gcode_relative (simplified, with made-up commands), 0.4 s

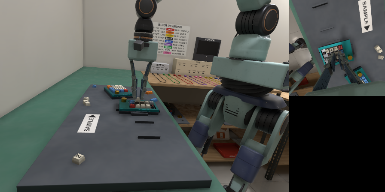R 451 -124 87, 0 1 -100, 92 -40 0, 12. Camera 748 374 253, -52 -80 -29, -85 52 10

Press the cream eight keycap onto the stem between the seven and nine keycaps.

G91 G1 X0.5 Y-0.3 Z-11.4 A0.0 B0.0 C0.5 S0.0
